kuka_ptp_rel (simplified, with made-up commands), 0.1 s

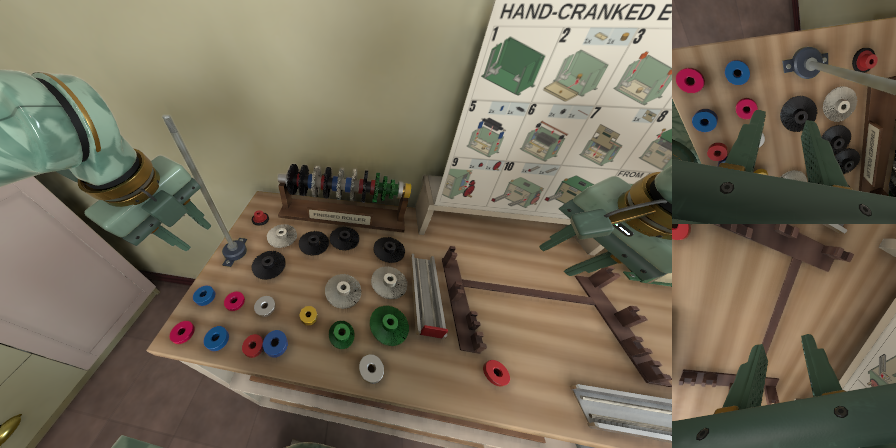R joints 110 67 -81 126 124 -114 151, 475 -292 173, 27 -2 -96, 80 57 21, 35. L joints 98 76 -65 138 132 -120 -8, 408 305 174, 25 0 -97, 91 -33 24, 37. Torso joints 219. Base. Head 11 45. Camera 200 16 455, 69 13 -71, 19 -98 0

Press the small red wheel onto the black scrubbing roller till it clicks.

R: PTP_REL {A1 0.03, A2 -0.03, A3 -0.01, A4 0.02, A5 0.02, A6 -0.03, A7 0.06}
L: PTP_REL {A1 -0.03, A2 0.06, A3 0.02, A4 0.01, A5 -0.02, A6 0.05, A7 -0.07}
SET_base({forward 0.0, left 18.2, turn_left -0.04})
